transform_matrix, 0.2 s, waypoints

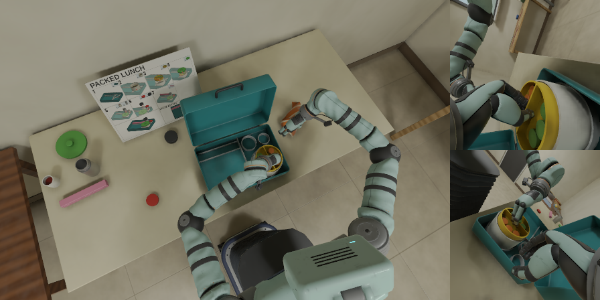R 541 -277 911, 0 0 -100, 0 100 0, 24, tips 13 21 105, 17 57 106, 3 58 105. L 481 -162 875, 37 -14 -92, 11 99 -11, 0, tips 13 -34 103, 17 -44 105, 4 -44 105. Base. Camera 327 171 1823, 27 -18 -95, -44 -90 5
right matrix: -1.000 -0.001 0.000 0.541 -0.001 1.000 0.002 -0.277 0.000 0.002 -1.000 0.911; gripper: 0.024; thumb: 0.013 0.021 0.105; index: 0.017 0.057 0.106; middle: 0.003 0.058 0.105
left matrix: -0.920 0.115 0.374 0.481 0.065 0.987 -0.145 -0.162 -0.386 -0.109 -0.916 0.875; gripper: 0.000; thumb: 0.013 -0.034 0.103; index: 0.017 -0.044 0.105; middle: 0.004 -0.044 0.105
base: 0.000 0.000 0.000

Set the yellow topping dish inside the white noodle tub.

right matrix: -1.000 -0.001 0.001 0.541 -0.001 1.000 0.001 -0.277 -0.001 0.001 -1.000 0.911
left matrix: -0.921 0.115 0.373 0.482 0.064 0.987 -0.145 -0.163 -0.385 -0.109 -0.916 0.869; thumb: 0.014 -0.060 0.089; index: 0.016 -0.023 0.094; middle: 0.004 -0.033 0.099
